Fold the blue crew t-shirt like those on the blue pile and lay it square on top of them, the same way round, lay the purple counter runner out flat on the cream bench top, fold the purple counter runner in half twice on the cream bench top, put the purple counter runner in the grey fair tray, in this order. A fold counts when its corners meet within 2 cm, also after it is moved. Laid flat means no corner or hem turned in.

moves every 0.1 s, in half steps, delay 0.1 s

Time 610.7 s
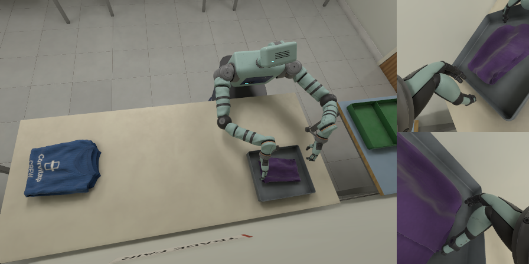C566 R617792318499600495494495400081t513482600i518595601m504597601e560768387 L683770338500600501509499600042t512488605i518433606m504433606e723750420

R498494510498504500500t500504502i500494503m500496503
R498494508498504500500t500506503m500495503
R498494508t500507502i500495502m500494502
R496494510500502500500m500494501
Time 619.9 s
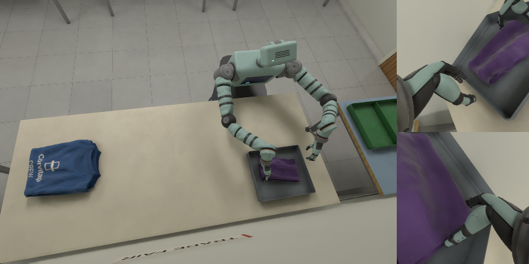C566 R620793315497599510524511403081t513490603i518589604m504586606e566764387 L683770338499600501509499600042t512488605i518433606m504433606e723750420

R496502492
R496502492m499506499
R496504494m499508499
R496502492m499509499
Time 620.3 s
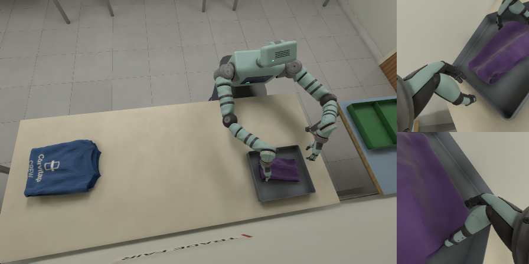C566 R620794313497599510524511403081t513490603i518589604m504584606e567762387 L683770338499600501509499600042t512488605i518433606m504433606e723750420

R496502492m499511499
R496502492m499511498
R496502494
R498502494
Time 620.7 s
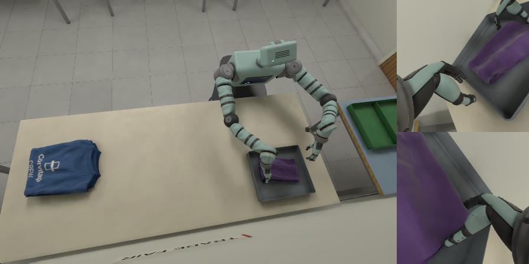C566 R619794311497599511524511403081t513490603i518589604m503592605e569761387 L683770338499600501509499600042t512488605i518433606m504433606e723750420

R498500496m499504499
R498498496
R496498496m499502500
Rm500500501
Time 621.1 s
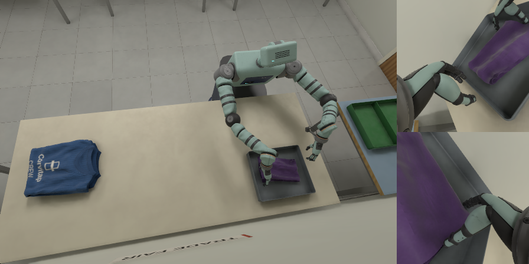C566 R619794310497599511523511403081t513490603i518589604m503594604e571759386 L683770338500600501509499600042t512488605i518433606m504433606e723750420

Rm500499500
Rm500499500
R498500504m500498500
Rm500497501
Rm500497501
R498498506500498500500m500496501
R498496506
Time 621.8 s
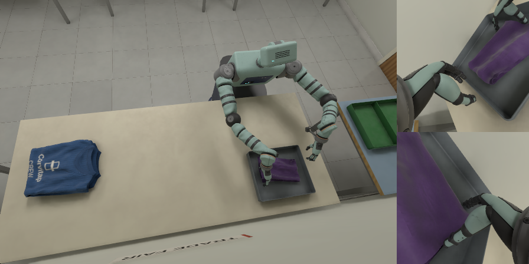C566 R619794309497599510524511404081t513489603i518589604m503593605e571759387 L683770338499600501509499600042t512488605i518433606m504433606e723750420

R498494508498496498500m501495501
R496490512m501495501
R494490514498496500500m500499500
R496492516498494500500m500501500
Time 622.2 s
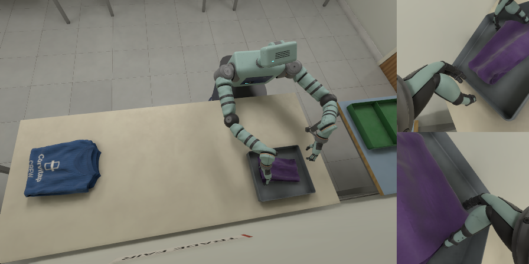C566 R619793310497600509527509404081t513490603i518589604m504588605e568761386 L683770338499600501509499600042t512488605i518433606m504433606e723750420

R496496520498494498500
R496498520498494498500
R494498520498494500500
R494498522500494500500
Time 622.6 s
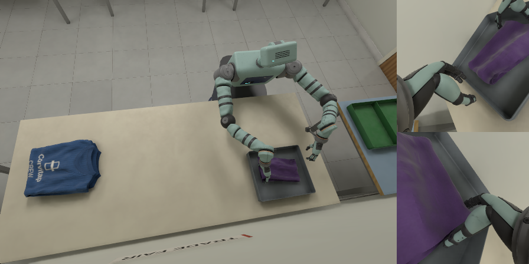C566 R619793314497600507531507405081t513490603i518589604m503589605e563765387 L683770338499600501509499600042t512488605i518433606m504433606e723750420

R496496522500494500500
R496498520498494500500
R496498520498494498500
R494498522500494498500
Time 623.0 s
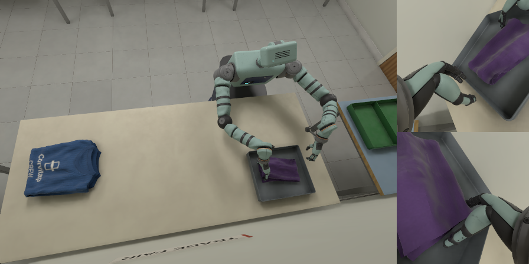C566 R618793317497600505535506407081t513490603i518589604m503589605e560767387 L683770338499600501509499600042t512488605i518433606m504433606e723750420

R494496520
R496498518500496500500
R498498516
R498498512498498500500
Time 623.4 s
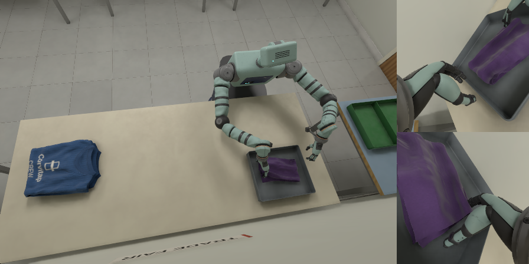C566 R617793321497600505538506408081t513490603i518589604m503589605e557770388 L683770338499600501509499600042t512488605i518433606m504433606e723750420

R498500506
R498504504
R498504504
R498502504
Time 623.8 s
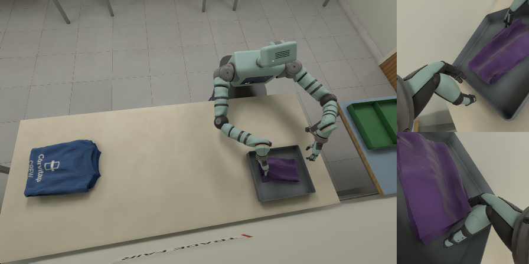C566 R617794322497600504539505408081t513490603i518589604m503590605e555771389 L683770338500600501509499600042t512488605i518433606m504433606e723750420

R498504504
R498504502
R498504502502500500500
hold
hold
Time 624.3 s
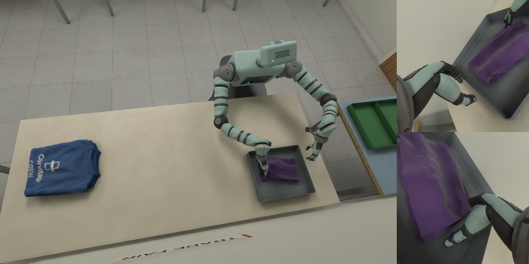C566 R617795322498600503539504408081t513490603i518589604m503591605e555771389 L683770338499600501509499600042t512488605i518433606m504433606e723750420

R498504500m500498501
R498504498
R498504496m500498501
R498504494
R498504492
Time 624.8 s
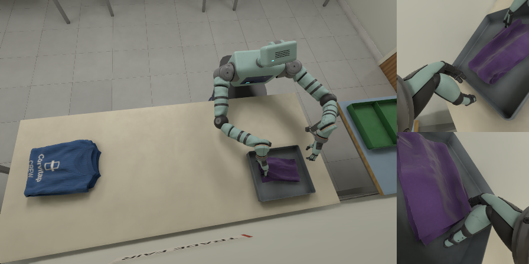C566 R617794321498600503539504408081t513490603i518589604m504588605e556771389 L683770338499600501509499600042t512488605i518433606m504433606e723750420

R498504492
R498504494m499503500
R498504494m499504500
R498504494
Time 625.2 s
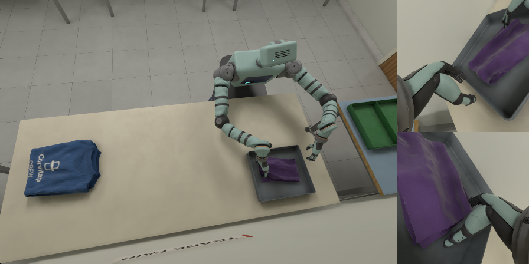C566 R617794320498600503539504408081t513490603i518589604m504586605e557770388 L683770338499600501509499600042t512488605i518433606m504433606e723750420

R498504494m499505500
R498504496m499506500
R498504496
Rm498507500
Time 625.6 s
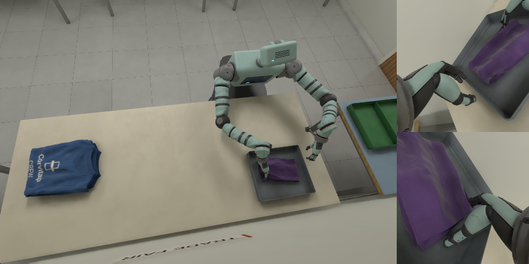C566 R617794319498600503539504408081t513490603i518589604m504587605e557770388 L683770338500600501509499600042t512488605i518433606m504433606e723750420

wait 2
Rm499506499
Rm499506499
Rm499506499
R498504498502502500500
R500504494502504500500
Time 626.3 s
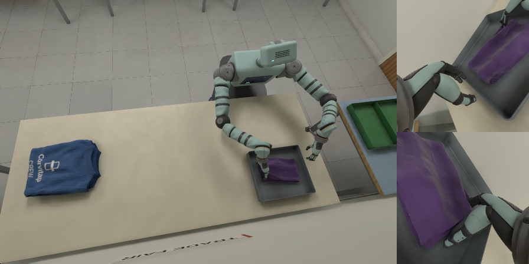C566 R617794318498600503539504408081t513490603i518589604m503591605e558769388 L683770338500600501509499600042t512488605i518433606m504433606e723750420

R502504494504506500500
R502502494
R502504494502504502500m500501500
R502504494502506500500
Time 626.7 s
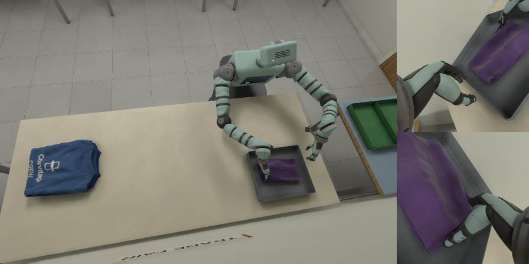C566 R618794316498600504535504407081t513490603i518589604m503592605e560768388 L683770338500600501509499600042t512488605i518433606m504433606e723750420

R502504494502506500500m500501500
R500504494
R500504494502504502500m500502500
R502504494502506500500
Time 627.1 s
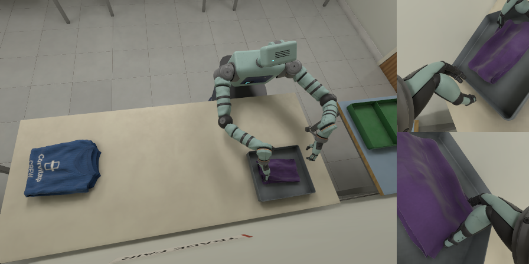C566 R619794315498600504532504405081t513489603i518589604m503589605e562767387 L683770338500600501509499600042t512488605i518433606m504433606e723750420

R502504494502506500500
R500504494m500505500
R500504496504502500500
hold
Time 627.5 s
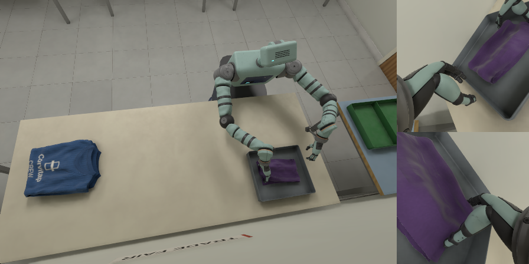C566 R619794314498600504530504405081t513490603i518589604m504588605e563766387 L683770338500600501509499600042t512488605i518433606m504433606e723750420

Rm499506499
hold
Rm499507499
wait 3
Rm500506499
R498498502
R498492500
R498492498500500500500m500505500
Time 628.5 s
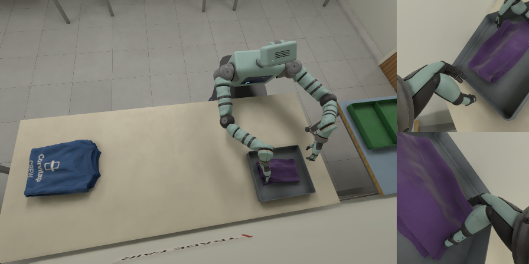C566 R619794313498600505529505404081t513490603i518589604m503593605e564765387 L683770338500600501509499600042t512488605i518433606m504433606e723750420

R500492496m500502500
R498490492498500500500
R498488488496500500500m500499500
R498484486496502498500m500498500
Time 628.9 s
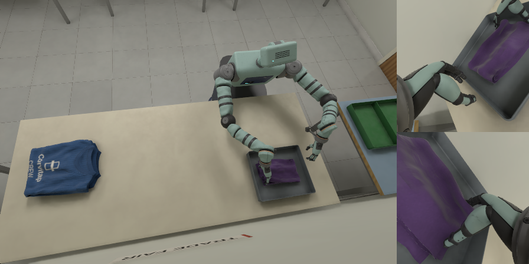C566 R620792311498600503529503404081t513489603i518589604m503594605e565764387 L683770338500600501509499600042t512488605i518433606m504433606e723750420

R500478490496502498500m500496500
R498474496494502498500
R498470500494504498500
R496472504496504500500
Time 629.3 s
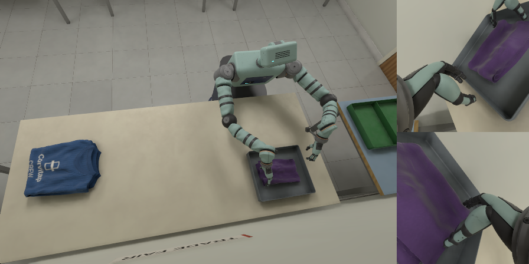C566 R620788308500600499527499404081t513489603i518589604m503590605e566761386 L683770338500600501509499600042t512488605i518433606m504433606e723750420

R496476508498506500500
R496482514498508498500
R494486520498508500500t500502501i500497501m500497501
R492490522498510500500t500503501m500499500e488502500
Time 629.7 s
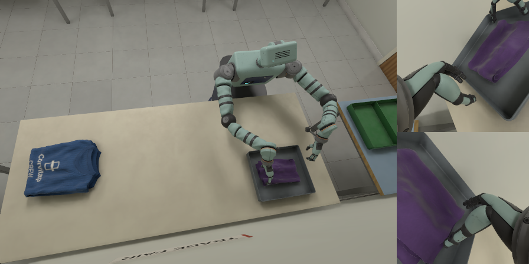C566 R619784311500600498522498402081t513490603i518589604m503590605e564762386 L683770338499600501509499600042t512488605i518433606m504433606e723750420

R492492522500510500500t500509502i500494502m500497500e488502500
R494492524500510500500t500503501i500498501m500496500
R494494524500510500500t500504501i500496501m500497500
R492492522500510500500t500510502i500492502m500496501
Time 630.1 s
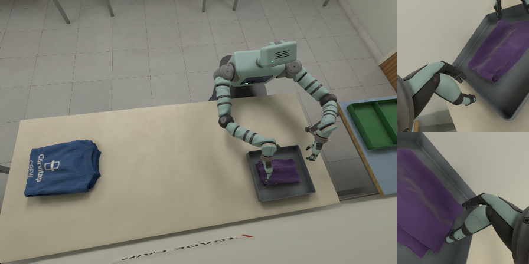C566 R618783315500600497514497401077t513495605i518583606m503586605e561763386 L683770338499600501509499600042t512488605i518433606m504433606e723750420

R492492524500510500500t500503499i500499499m500495500
R494492524500510500500i500503498m500495500
R494494522500510500500t500498498i500501498m500496499
R494494520500510500500t500499500i500500499m500499500
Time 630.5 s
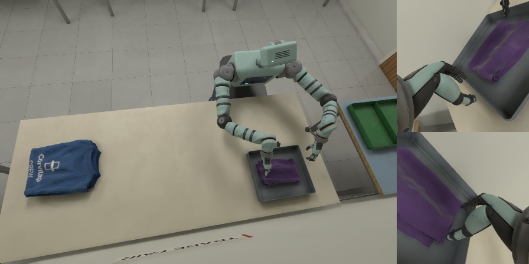C566 R617782319500600497506497400068t513499604i518580607m503580605e559765387 L683770338500600501509499600042t512488605i518433606m504433606e723750420

R494494518500508500500t500507501i500501500m500497500
R496494514500506500500t500503500i500503499
R498494512t500503500i500499499m500495500
R498496508i500494499
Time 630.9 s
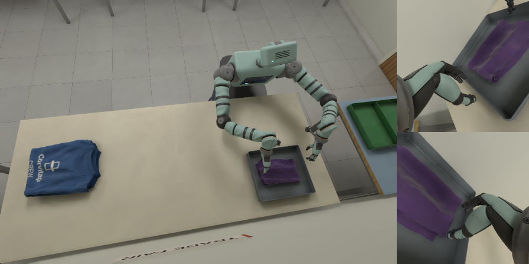C566 R616781322500600496502496400064t513503605i518581607m503578605e558766387 L683770338500600501509499600042t512488605i518433606m504433606e723750420

Ri500495498
Rt500506500i500503500m500498500
Rt500516499i500498501m500495500
Rt500496500i500501500m500503500
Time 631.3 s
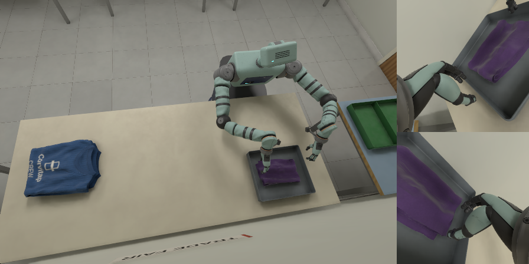C566 R616781322500600496502497400053t513509605i518578606m504573605e558766387 L683770338500600501509499600042t512488605i518433606m504433606e723750420

R498500500498502500500
R496506498496502500500t500492500i500500499m500503500
R494512496496502500500t500494499i500503499m500504500
R492512494494504500500t500495499i500504499m500505500
